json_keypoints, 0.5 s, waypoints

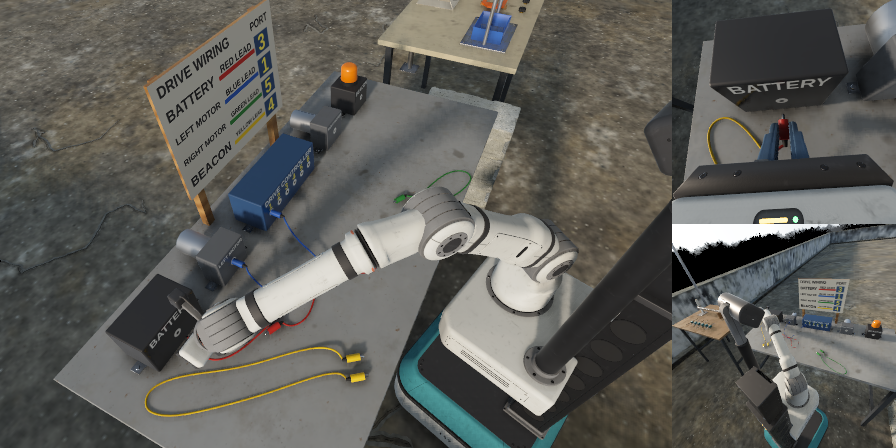R 477 653 56, 56 16 -82, 28 -96 0, 14. Base. Camera 13 724 852, 44 -47 -77, -74 -68 -1
{"arm": {"points": [409.6, 634.3, 153.7, 471.9, 669.3, 55.8, 481.2, 637.1, 56.0]}, "base": [0.0, 0.0, 0.000]}

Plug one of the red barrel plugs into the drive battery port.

{"arm": {"points": [432.7, 641.0, 152.3, 497.4, 670.2, 55.0, 503.0, 651.0, 55.0]}}
